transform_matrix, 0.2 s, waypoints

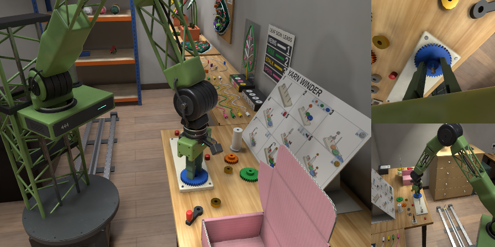R 797 -93 28, 0 -1 -100, -2 -100 1, 33. Base. Camera 1128 -697 580, -45 75 -48, 86 51 0
matrix: 1.000 -0.016 0.003 0.797 -0.016 -1.000 -0.007 -0.093 0.003 0.007 -1.000 0.028; gripper: 0.033
base: 0.000 0.000 0.000

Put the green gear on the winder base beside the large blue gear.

matrix: 1.000 -0.015 0.003 0.797 -0.015 -1.000 -0.007 -0.093 0.003 0.007 -1.000 0.036
